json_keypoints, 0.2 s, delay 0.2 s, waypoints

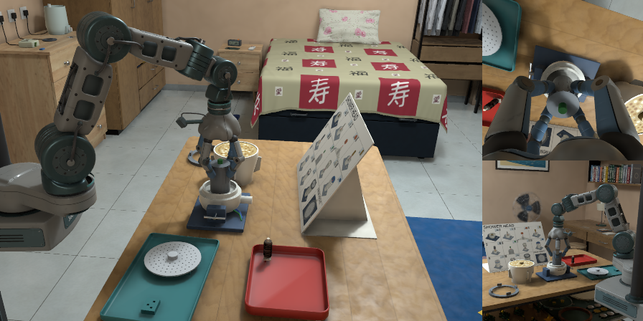R 546 97 137, 0 0 -100, 63 78 0, 47, tips 0 -32 157, 33 0 157, 0 34 157, -33 0 157. Base. Camera 554 -1037 675, 4 91 -41, 100 -4 1
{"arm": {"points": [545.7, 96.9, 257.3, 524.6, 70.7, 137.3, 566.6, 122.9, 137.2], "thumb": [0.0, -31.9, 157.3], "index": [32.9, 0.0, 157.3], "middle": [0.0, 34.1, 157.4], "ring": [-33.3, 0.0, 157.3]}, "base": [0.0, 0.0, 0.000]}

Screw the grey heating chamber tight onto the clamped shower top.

{"arm": {"points": [545.2, 96.3, 257.2, 519.3, 94.0, 137.1, 572.1, 99.6, 137.3], "thumb": [0.0, -15.4, 151.5], "index": [10.1, 0.0, 147.9], "middle": [0.0, 10.3, 147.8], "ring": [-10.6, 0.0, 147.9]}, "base": [0.3, 0.0, -0.001]}
